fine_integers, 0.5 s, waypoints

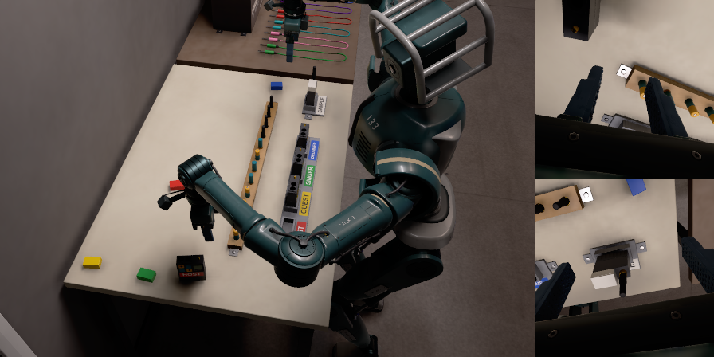R 379 -409 1055, 0 0 -100, 0 -100 0, 110. L 478 296 988, -7 -2 -100, 20 -98 1, 44. Base. Camera 217 989 1995, 11 -65 -75, -98 -18 1
37902,-40894,105527,-31398,-18,74,11000,47817,29635,98811,31109,3085,-1083,4433,0,0,0

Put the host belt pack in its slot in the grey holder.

37924,-40860,105552,-31404,-18,76,11000,51524,36288,97827,31172,3738,124,4433,-4,1,0
